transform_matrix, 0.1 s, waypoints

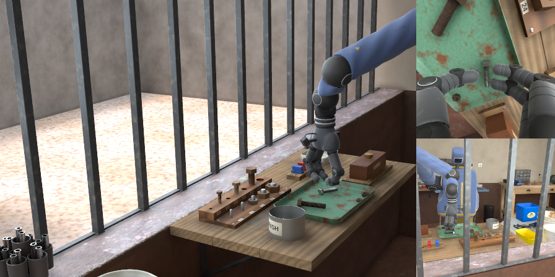R 729 36 43, 0 0 -100, 98 -21 0, 22, tips 0 -23 158, 15 21 160, -15 21 160. Base. Camera -481 1350 684, 78 -57 -27, -60 -80 -4
matrix: 0.213 0.977 0.002 0.729 0.977 -0.213 -0.001 0.036 -0.001 0.002 -1.000 0.043; gripper: 0.022; thumb: 0.000 -0.023 0.158; index: 0.015 0.021 0.160; middle: -0.015 0.021 0.160
base: 0.000 0.000 0.000

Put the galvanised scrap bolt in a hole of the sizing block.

matrix: 0.224 0.975 0.002 0.730 0.975 -0.224 -0.002 0.034 -0.001 0.003 -1.000 0.026; gripper: 0.023; thumb: 0.000 -0.024 0.158; index: 0.015 0.022 0.160; middle: -0.015 0.022 0.160
